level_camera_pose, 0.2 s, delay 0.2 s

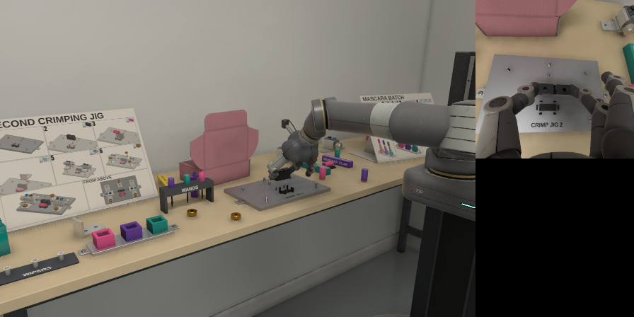R 148 362 1153, -31 76 57, 83 -8 55, 50, tips 0 -39 176, 30 94 176, 0 34 178, -30 95 176. Base. Camera 1283, 0 27 96, 100 0 0
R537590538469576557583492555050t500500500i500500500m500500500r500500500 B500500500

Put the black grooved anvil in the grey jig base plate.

R536594537467576556582493557035t500516496m500476493
